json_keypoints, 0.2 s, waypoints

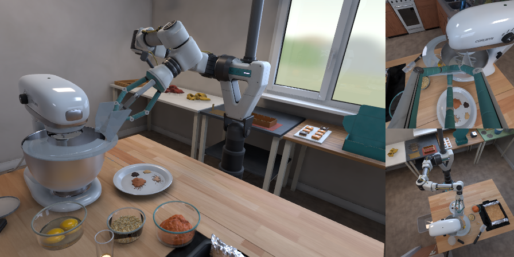R 720 -24 268, 75 -22 -62, -55 -72 -42, 0, tips 0 -4 197, 4 1 199, -7 5 198. Base. Camera 1115 559 493, -74 -57 -34, -63 77 8
{"arm": {"points": [629.3, 1.8, 342.9, 725.2, -16.8, 272.6, 714.2, -31.2, 264.2], "thumb": [0.0, -4.0, 197.4], "index": [3.7, 1.4, 198.6], "middle": [-7.0, 4.5, 198.5]}, "base": [0.0, 0.0, 0.000]}

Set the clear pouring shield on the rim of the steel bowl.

{"arm": {"points": [625.5, -33.1, 342.6, 738.7, -29.6, 285.5, 693.1, -88.7, 250.8], "thumb": [0.0, 28.9, 180.5], "index": [-37.2, -21.6, 170.7], "middle": [34.0, -22.4, 171.5]}, "base": [0.0, 0.2, 0.000]}
